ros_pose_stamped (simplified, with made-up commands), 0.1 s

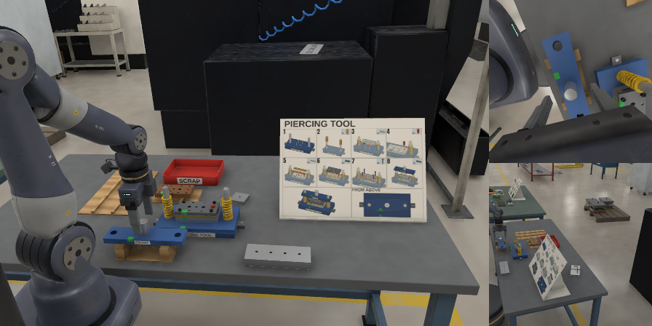R 284 -77 105, 0 0 -100, 100 2 0, 76. Base. Camera -494 -471 650, 89 14 -43, 13 -99 -4
pose: {position: {x: 0.2841, y: -0.0769, z: 0.1052}, orientation: {x: -0.700, y: -0.715, z: 0.001, w: 0.001}}
gripper: {position: 0.0762}
base: {forward: 0.0000, left: 0.0000, turn_left: 0.000}

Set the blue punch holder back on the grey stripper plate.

pose: {position: {x: 0.2848, y: -0.0763, z: 0.0790}, orientation: {x: -0.700, y: -0.714, z: 0.001, w: 0.001}}
base: {forward: 0.0000, left: 0.0001, turn_left: 0.000}
